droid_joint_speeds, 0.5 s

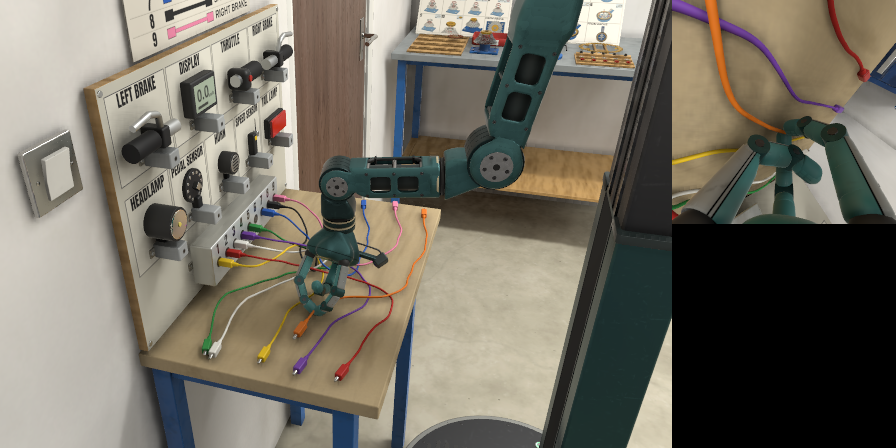R joints -10 3 83 -1 -86 -69, 401 146 835, 11 62 -77, 13 76 64, 13, tips 0 29 105, 7 4 148, -6 3 147. Torso joints 816. Base. Camera 116 970 1511, 25 -83 -50, -96 -29 0

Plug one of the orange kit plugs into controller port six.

[0.01, 0.00, -0.02, 0.01, 0.02, -0.01, 0.93, 0.000, -0.002, -0.005, 0.000, 0.000, 0.000, 0.000, 0.000, 0.000, 0.000, 0.000, 0.000, 0.000]
